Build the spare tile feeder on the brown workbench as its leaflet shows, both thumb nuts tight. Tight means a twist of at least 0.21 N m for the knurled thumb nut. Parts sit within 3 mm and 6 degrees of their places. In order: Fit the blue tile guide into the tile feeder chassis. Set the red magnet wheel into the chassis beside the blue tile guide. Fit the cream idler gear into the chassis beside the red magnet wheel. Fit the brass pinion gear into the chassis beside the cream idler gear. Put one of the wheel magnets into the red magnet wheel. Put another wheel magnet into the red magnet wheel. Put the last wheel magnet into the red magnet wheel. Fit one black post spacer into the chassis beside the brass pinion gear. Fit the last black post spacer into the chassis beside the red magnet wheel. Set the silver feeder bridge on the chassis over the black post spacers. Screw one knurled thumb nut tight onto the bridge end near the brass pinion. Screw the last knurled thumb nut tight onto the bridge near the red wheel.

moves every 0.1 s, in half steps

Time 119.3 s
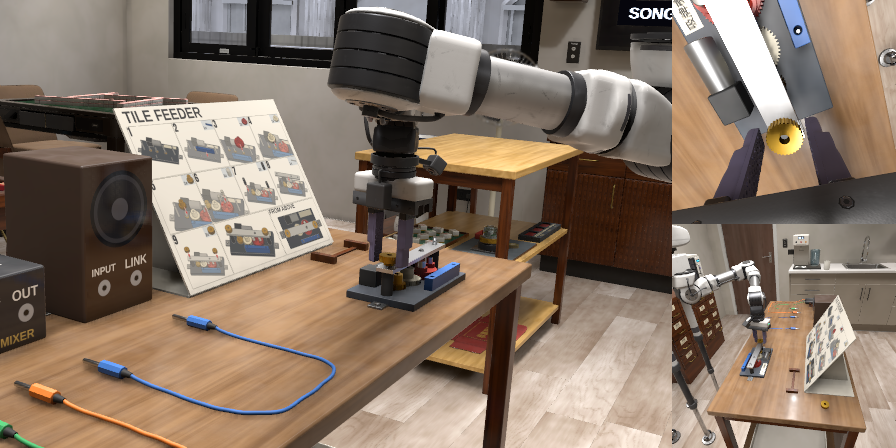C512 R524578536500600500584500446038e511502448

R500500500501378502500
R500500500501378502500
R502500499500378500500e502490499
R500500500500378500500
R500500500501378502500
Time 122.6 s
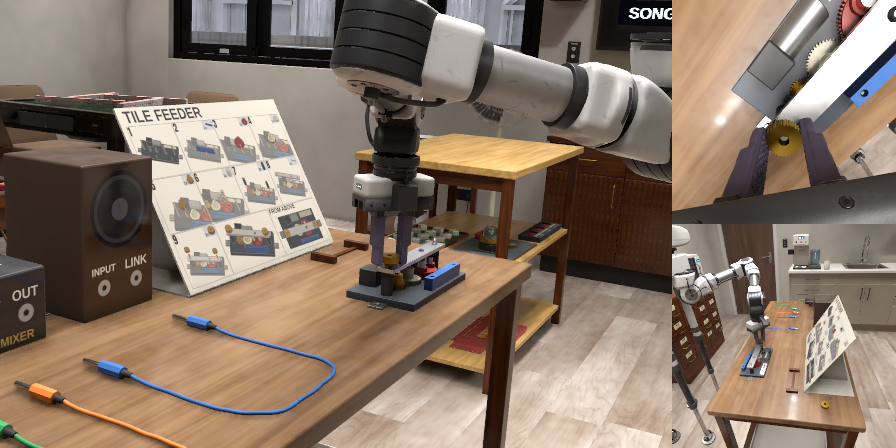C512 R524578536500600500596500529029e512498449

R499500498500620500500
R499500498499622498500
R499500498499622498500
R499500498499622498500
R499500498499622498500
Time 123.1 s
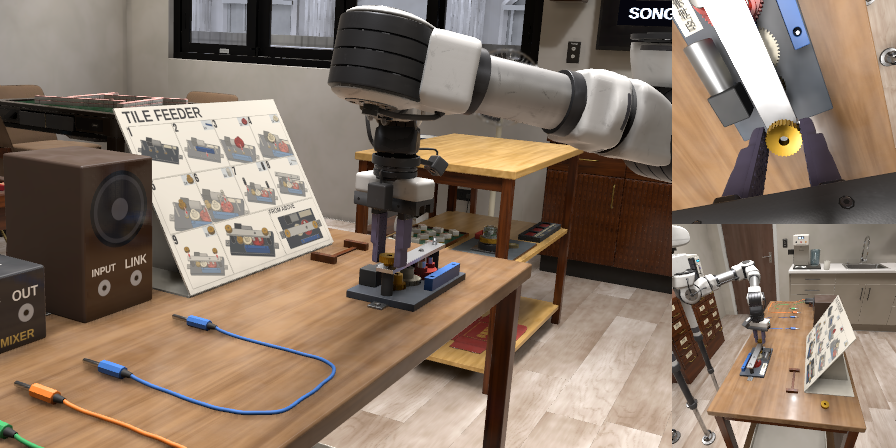C512 R524578536500600500570500428029e511502448

R499500498499622498500
R499500498500622500500
R497500499500622500500
R497500499500622500500
R497500499500622500500
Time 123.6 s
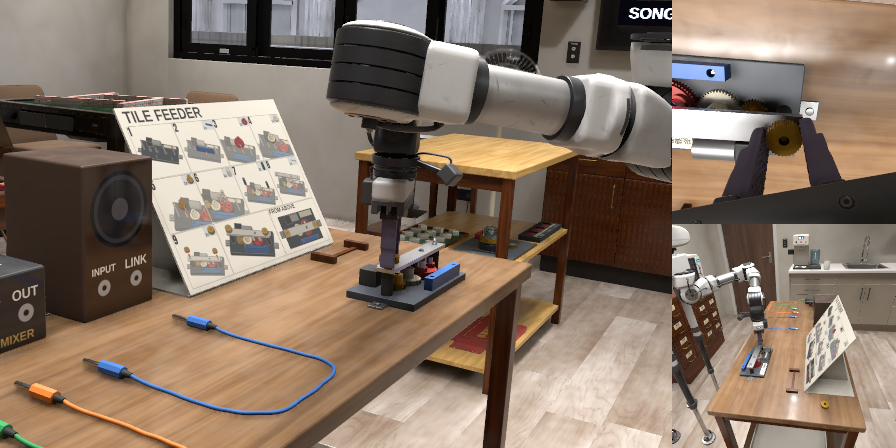C512 R524578536500600500468500405029e511505447

R497500499500622500500
R497500499500620500500
R497500499500620500500
R497500499500622500500
R497500499500596500500
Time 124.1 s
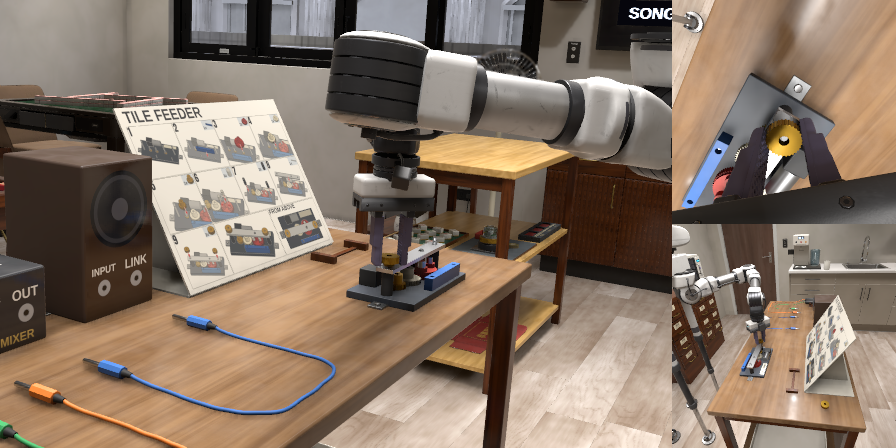C512 R524578536500600500401500484029e510507447

R497500499500548500500
R497500499500514500500
hold
hold
R500500500
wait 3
R500500500500500500510
R500500500500500500509
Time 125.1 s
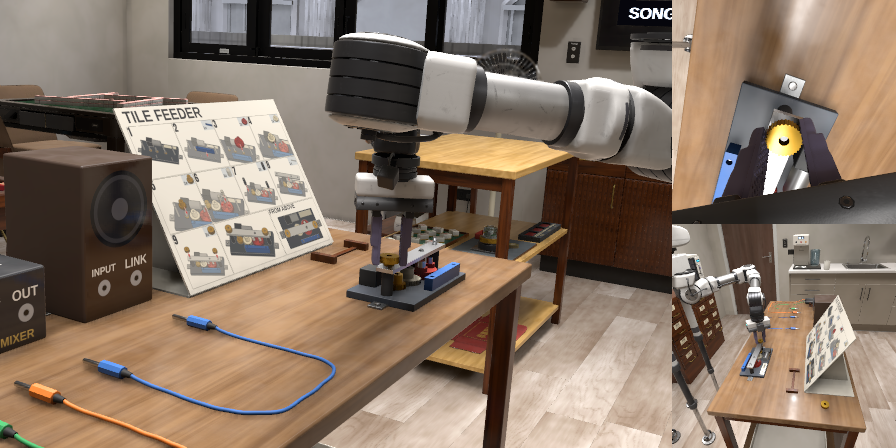C512 R524578536500600500400500497029e510508447

hold
hold
hold
hold
R500500500500482500500
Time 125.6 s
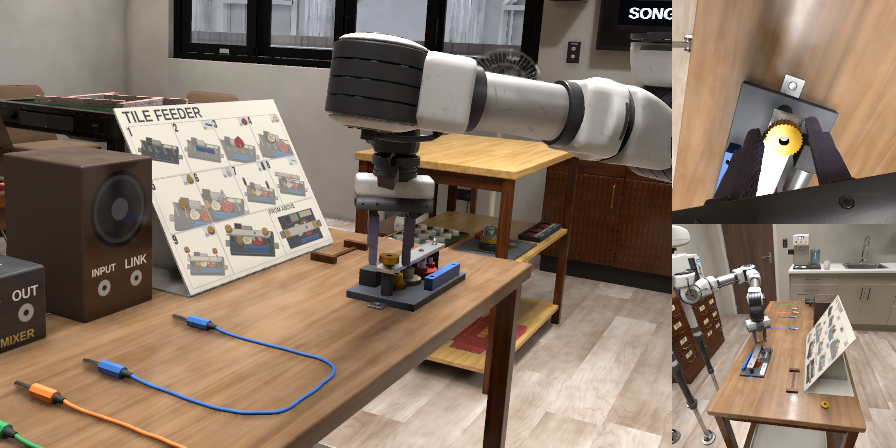C512 R524578536500600500400500495038e510508447

R499500498500436500500
R499500498500396500500
R500500500500380500500
R500500500500378500500
R498500501500378500500
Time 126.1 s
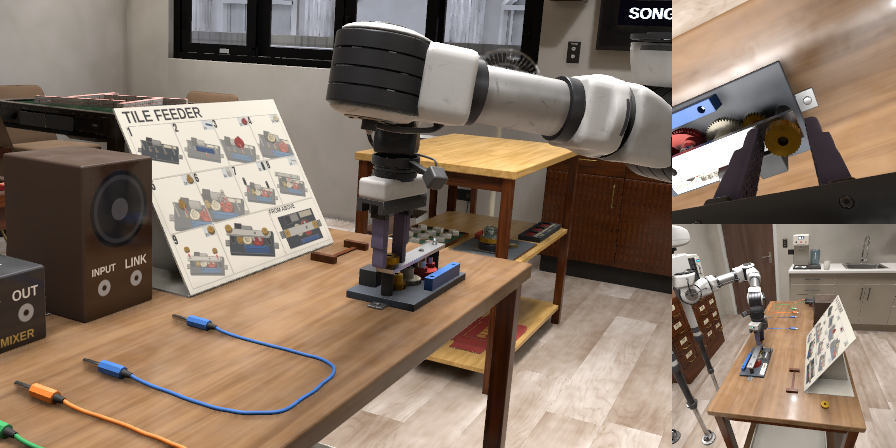C512 R524578536500600500445500416038e511505447

R500500500500378500500
R500500500500378500500
R500500500500378500500
R500500500500378500500e501494502
R500500500500378500500
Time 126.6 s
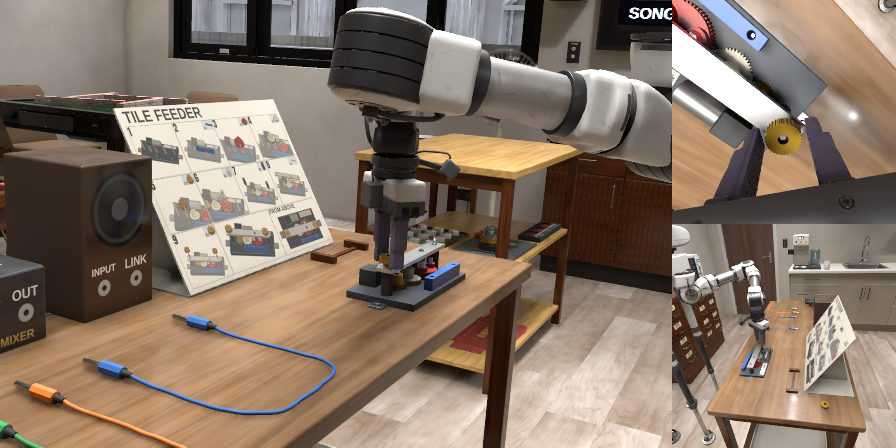C512 R524578536500600500550500413038e511502448

R500500500500378500500
R500500500500378500500
R501500502501378502500
R501500502501378502500
R500500500500378500500
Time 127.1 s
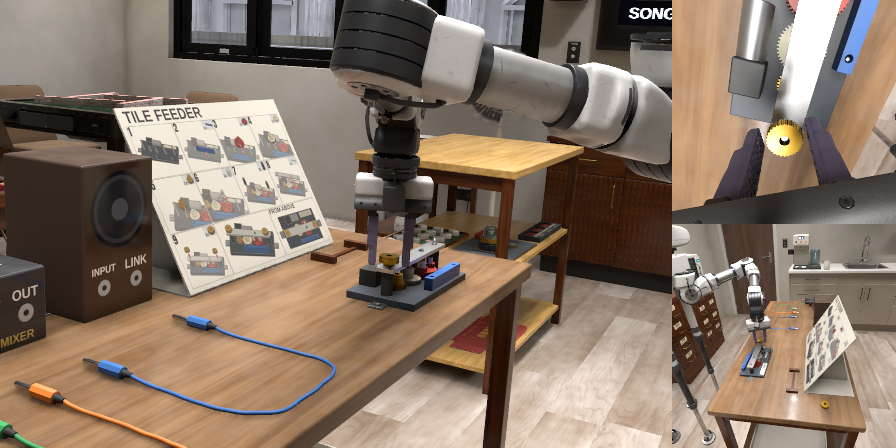C512 R524578536500600500600500505038e512498448

R500500500500378500500
R500500500500378500500e502488503
R500500500500378500500
R500500500500378500500
R500498500500378500500
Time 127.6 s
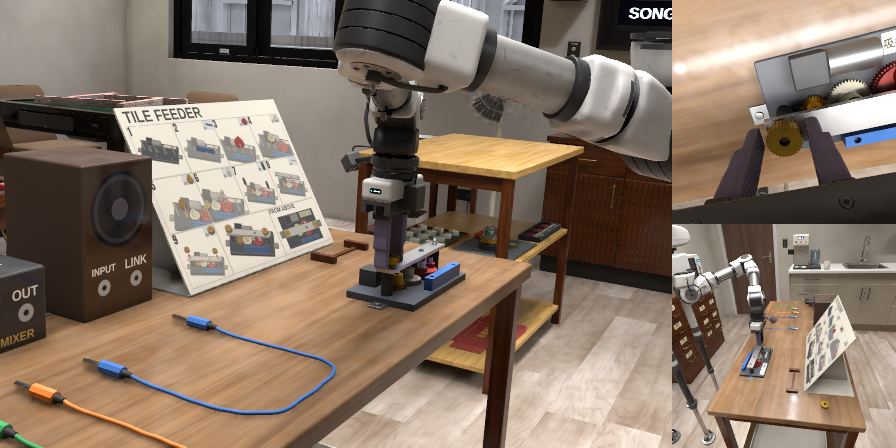C512 R524578536500600500541500591038e512494449

R500498500500378500500
R500500500499378503500
R500502500498378501500e500496500
R500500500500396500500e495522496
R500500500500442500500
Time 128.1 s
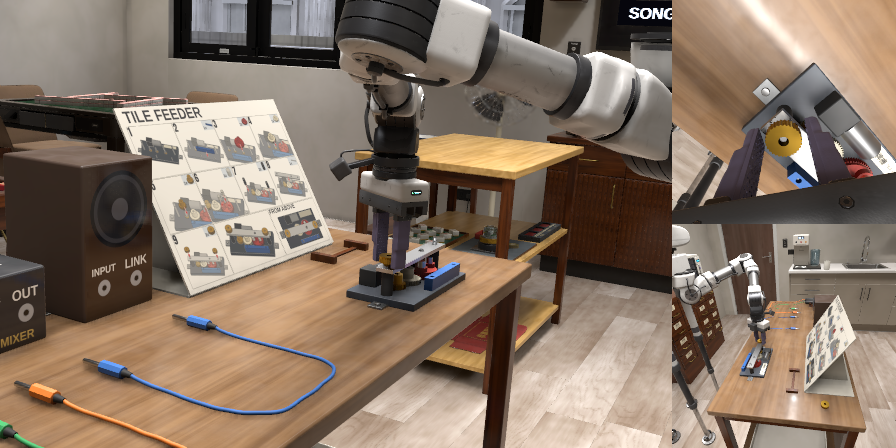C512 R524578536500600500445500584038e513492450

R500500500500482500500
R500500500
hold
R500500500500500500462
R500500500
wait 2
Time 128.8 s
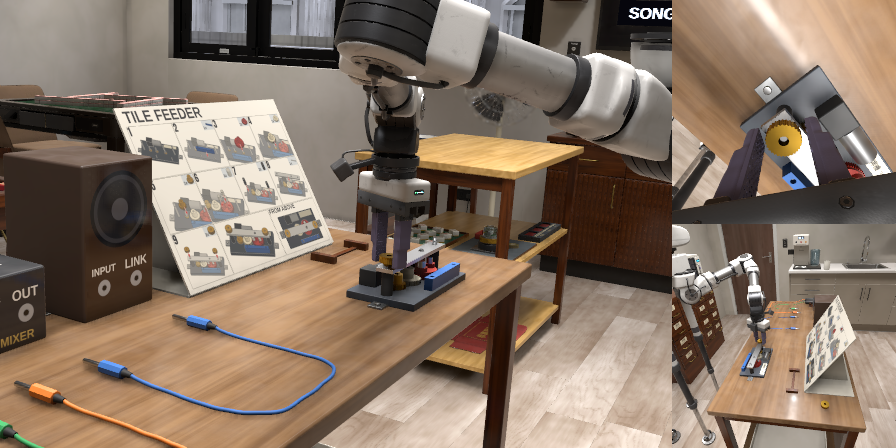C512 R524578536500600500443500582035e513493450

hold
hold
R500500500500518500500
R500500500500564500500
R500500500500604500500
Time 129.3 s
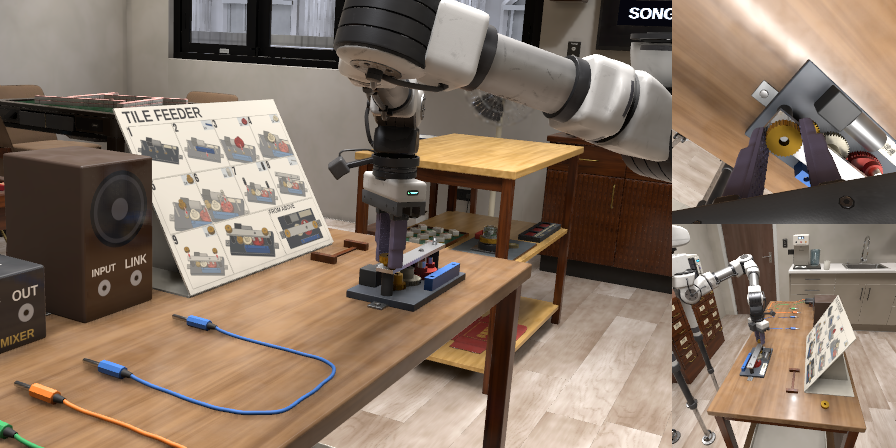C512 R524578536500600500469500595029e512494450

R500500500500620500500
R500500500500622500500
R500500500500622500500
R500500500499622498500e495522491
R499500498499622498500
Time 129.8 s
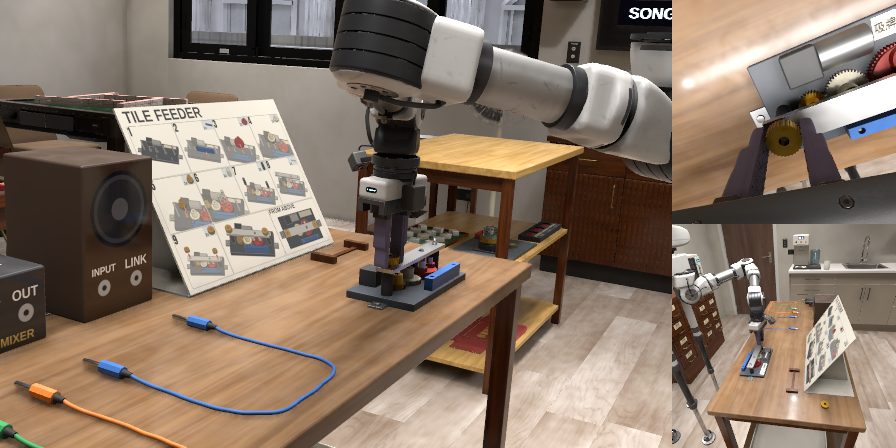C512 R524578536500600500571500571029e511498449

R499500498499622498500
R499500498500622500500
R499500498500622500500
R499500498499622498500
R499500498499622498500
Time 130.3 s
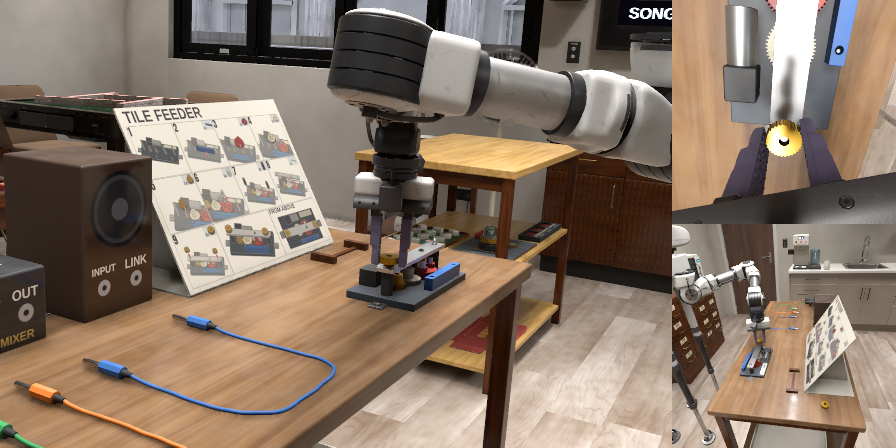C512 R524578536500600500595500469029e511502448

R499500498499622498500
R499500498499622498500
R499500498499622498500
R497500499499622498500
R497500499499622498500
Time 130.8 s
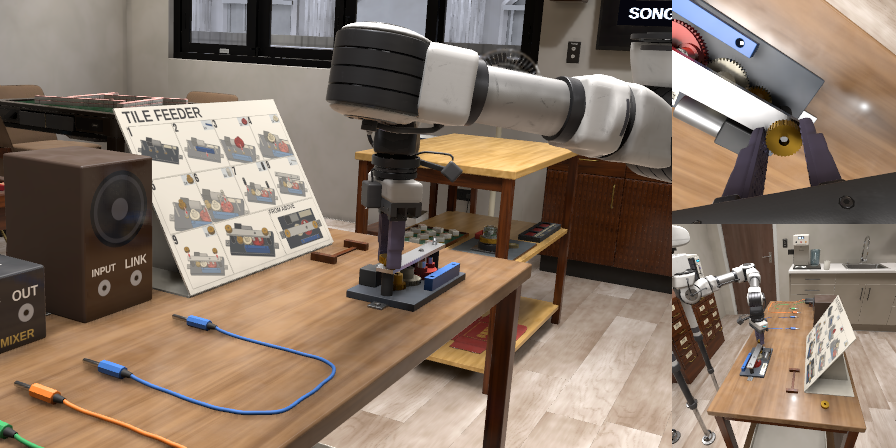C512 R524578536500600500515500401029e511505447

R497500499500622500500
R497500499498622501500
R497500499500622500500
R497500499500622500500
R497500499500622500500
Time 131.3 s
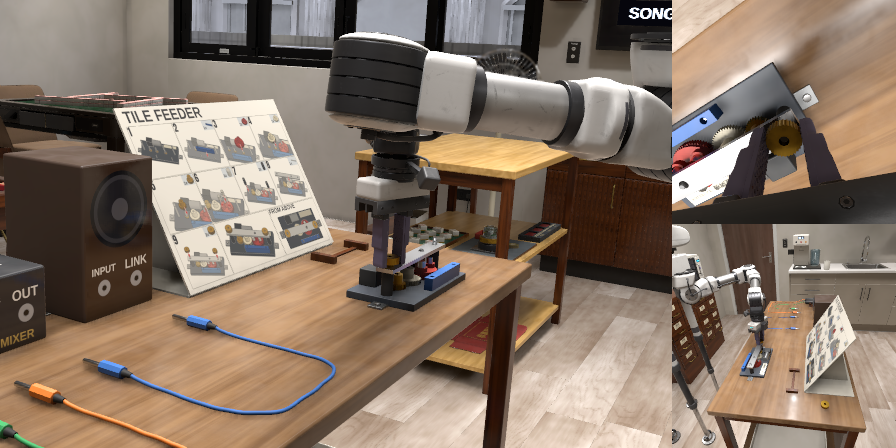C512 R524578536500600500419500442029e510508447

R497500499500622500500
R497500499500604500500
R497500499500558500500
R497500499500520500500
hold
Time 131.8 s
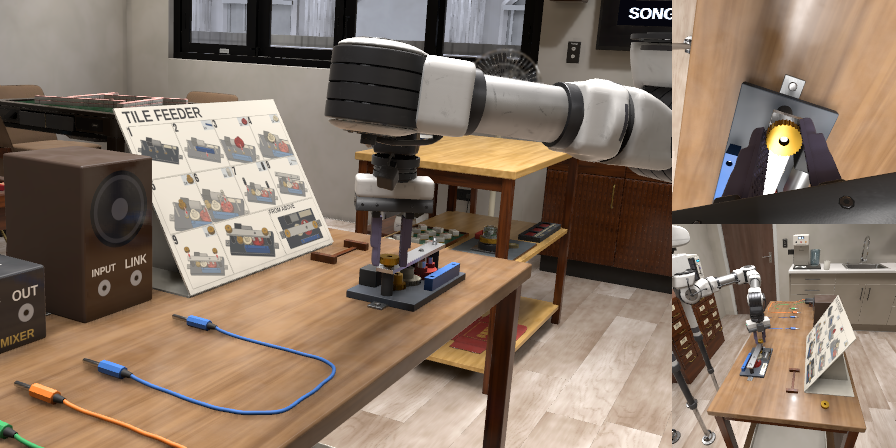C512 R524578536500600500400500497029e510509447

hold
R500500500500500500500
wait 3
R500500500500498500510
R500500500500498500509
hold
hold
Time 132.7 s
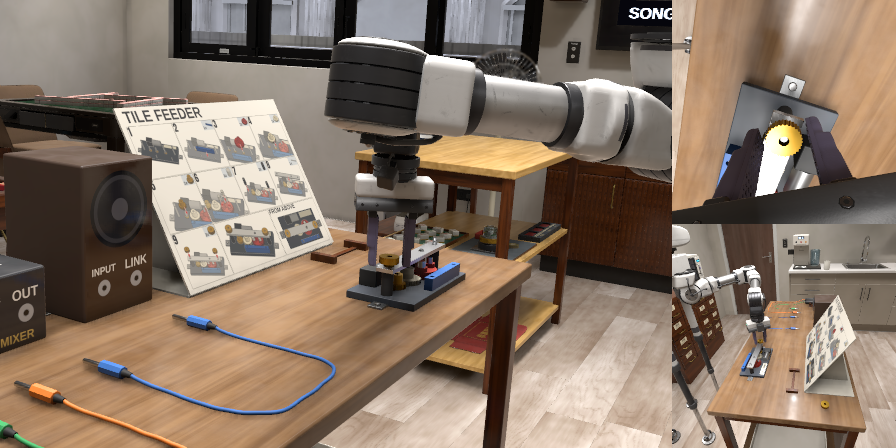C512 R524578536500600500400500497039e510509447

R500500500500488500500
R500500500500446500500
R497500499500402500500
R497500499500382500500
R500500500500378500500
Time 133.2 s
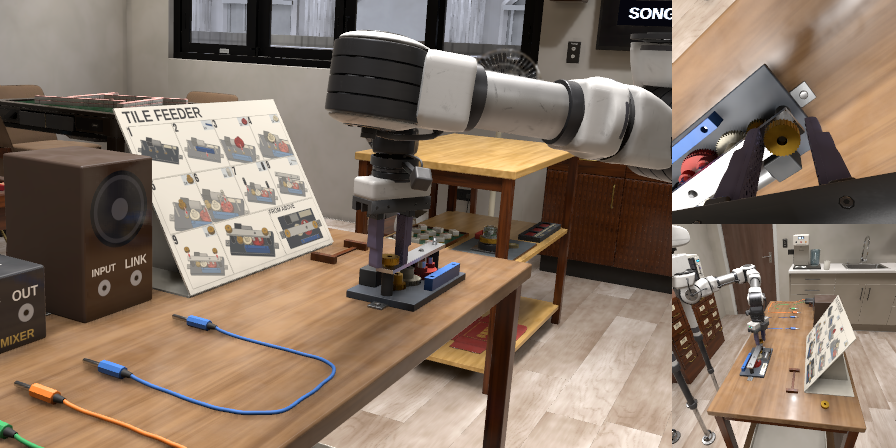C512 R524578536500600500425500434038e510507447

R500500500500376500500
R500500500501376502500e501494502
R500500500501378502500
R502500499500378500500
R500500500500378500500
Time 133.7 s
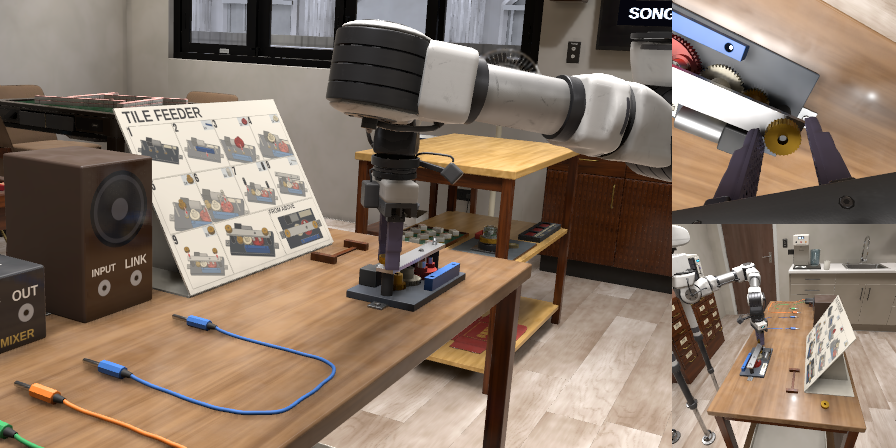C512 R524578536500600500525500403038e511505447

R500500500500378500500
R500500500500378500500
R500500500500376500500
R501500502500376500500
R500500500500378500500e502492503
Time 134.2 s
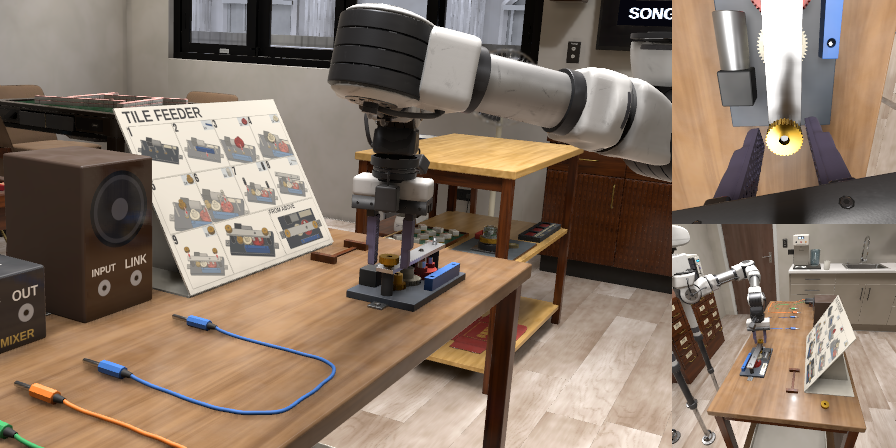C512 R524578536500600500598500480038e511501448

R500500500501378502500
R500500500501378502500
R500498500500378500500
R500500500500378500500
R500500500500376500500e502488503
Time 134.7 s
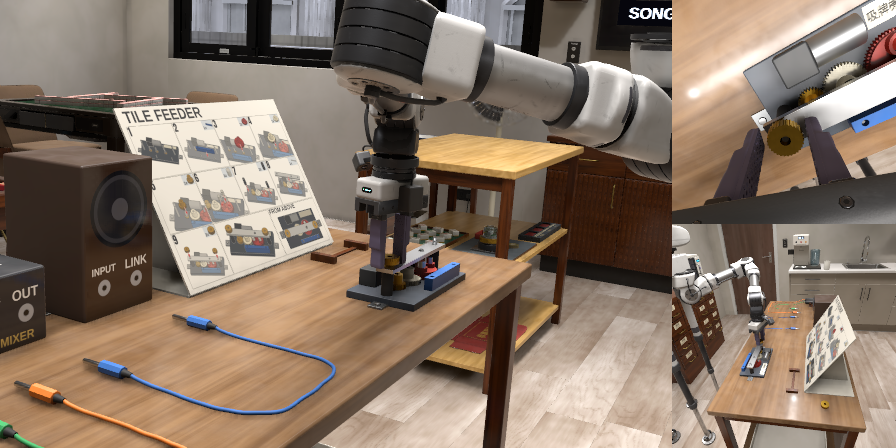C512 R524578536500600500563500578038e512497448

R500500500500376500500
R500500500500378500500
R500500500499378503500
R501500502499378503500
R500500500500388500500
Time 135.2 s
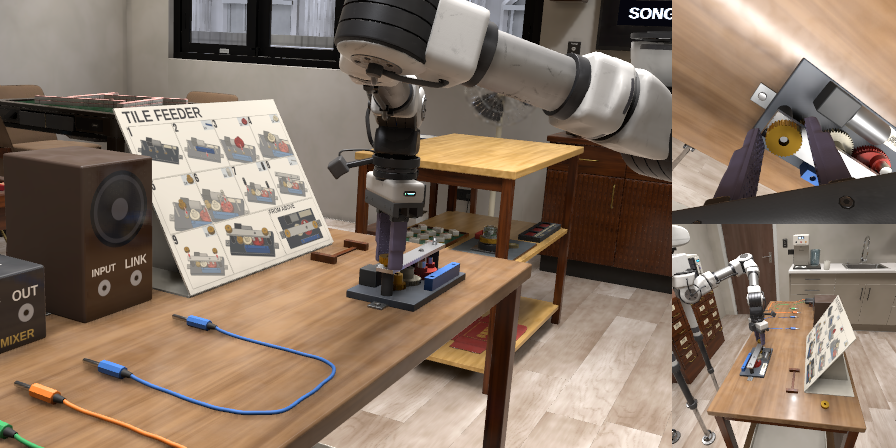C512 R524578536500600500459500591038e513493450

R500500500502430499500
hold
hold
R500500500500500500462
hold
hold
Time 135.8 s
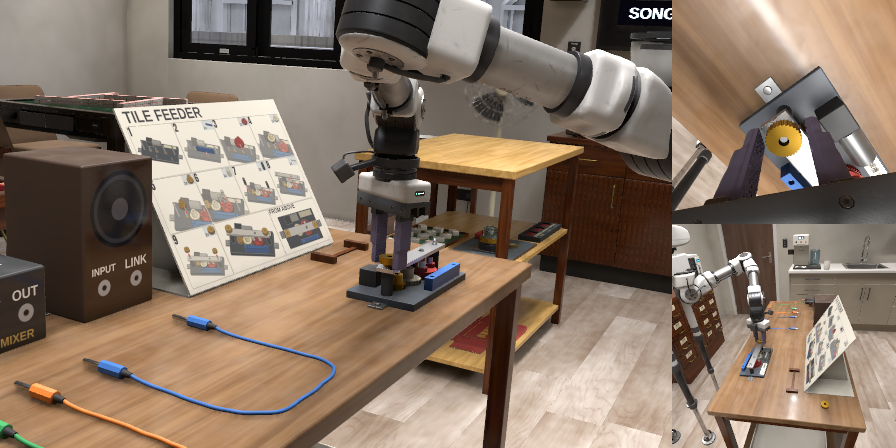C512 R524578536500600500441500581035e513491450

hold
hold
hold
R500500500500502500500
R500500500500530500500e497512499
R500500500500574500500
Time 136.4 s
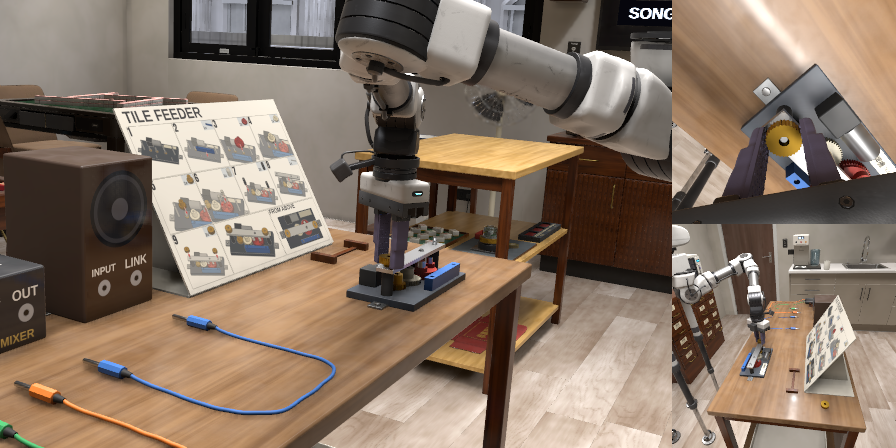C512 R524578536500600500453500588029e513492450

R500500500500604500500
R500500500500612500500
R500500500500614500500
R500500500500616500500
R500500500500616500500
